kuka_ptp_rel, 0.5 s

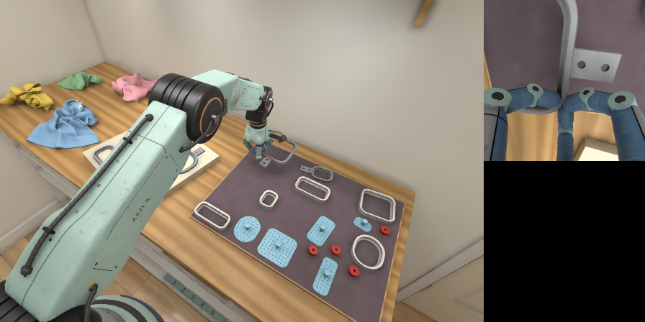R joints -4 60 57 -5 53 -146, 685 39 900, 11 -5 -99, -89 45 -12, 3, tips 0 -14 132, 5 5 132, -6 5 132. Torso joints 318. Base. Camera 78 -239 1551, 60 34 -72, 53 -85 4

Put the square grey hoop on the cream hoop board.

PTP_REL {A1 -0.19, A2 -0.09, A3 0.00, A4 -0.17, A5 0.12, A6 0.27}
GRIP(8.2)
SET_index({index_x 0.3, index_y -1.4, index_z 0.8})
SET_base({forward 0.0, left 5.8, turn_left -0.01})
